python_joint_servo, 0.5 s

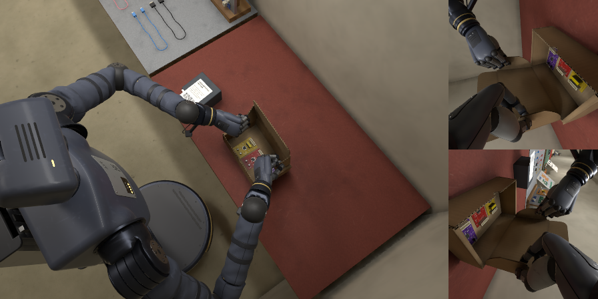R joints 5 38 -15 125 38 -47 -66, 538 -198 167, 85 -15 -51, 18 98 0, 0, tips 16 36 123, 17 47 123, 6 44 63, -9 41 57, -21 40 52. L joints 44 30 -67 115 11 -49 -24, 550 -11 165, 86 3 -52, -4 100 -1, 0, tips 16 -35 123, 18 -47 123, 6 -45 63, -10 -43 56, -22 -41 51. Torso joints 713. Base. Camera 263 -318 1115, 16 27 -95, 80 -60 -4
right.servo_j([0.091, 0.667, -0.262, 2.174, 0.667, -0.814, -1.157])
right.gripper.move(0.000)
right.move_thumb(0.016, 0.036, 0.123)
right.move_index(0.017, 0.047, 0.123)
right.move_middle(0.006, 0.044, 0.063)
right.move_ring(-0.009, 0.041, 0.057)
right.move_little(-0.021, 0.040, 0.052)
left.servo_j([0.770, 0.527, -1.172, 2.007, 0.188, -0.850, -0.414])
left.gripper.move(0.000)
left.move_thumb(0.016, -0.035, 0.123)
left.move_index(0.018, -0.047, 0.123)
left.move_middle(0.006, -0.045, 0.063)
left.move_ring(-0.010, -0.043, 0.056)
left.move_little(-0.022, -0.041, 0.051)
torso.move(0.713)
base.move(0.000, 0.000, 0.000)

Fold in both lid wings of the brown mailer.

right.servo_j([-0.153, 0.633, -0.261, 2.170, 0.486, -0.498, -1.260])
right.move_thumb(0.019, 0.061, 0.112)
right.move_index(0.021, 0.027, 0.111)
right.move_middle(0.006, 0.045, 0.063)
right.move_ring(-0.010, 0.043, 0.056)
right.move_little(-0.021, 0.041, 0.051)
left.servo_j([0.531, 0.527, -1.170, 2.016, -0.236, -0.731, -0.361])
left.move_thumb(0.019, -0.062, 0.111)
left.move_index(0.022, -0.025, 0.111)
left.move_ring(-0.010, -0.044, 0.055)
left.move_little(-0.021, -0.041, 0.051)
